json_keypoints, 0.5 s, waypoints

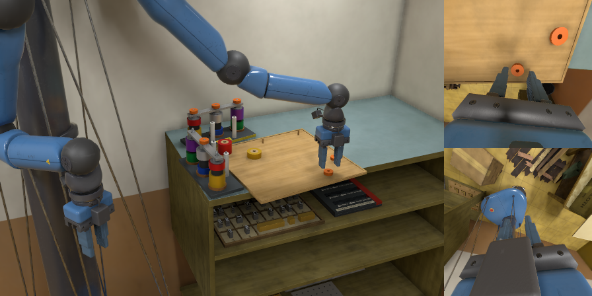R 240 -239 122, 0 0 -100, -15 -99 0, 30. L 563 484 51, 0 0 -100, 75 66 0, 41. Base. Camera 894 -887 808, -41 79 -46, 89 46 -1
{"right": {"points": [239.6, -239.0, 242.4, 243.4, -214.1, 122.5, 235.9, -263.6, 122.4]}, "left": {"points": [563.4, 484.5, 171.0, 586.0, 504.3, 51.0, 540.7, 464.1, 51.1]}, "base": [0.0, 0.0, 0.000]}

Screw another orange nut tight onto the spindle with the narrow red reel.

{"right": {"points": [239.5, -239.1, 242.5, 243.3, -214.1, 122.6, 235.8, -263.7, 122.5]}, "left": {"points": [562.3, 482.9, 143.7, 585.1, 503.7, 23.9, 539.8, 463.6, 23.6]}}
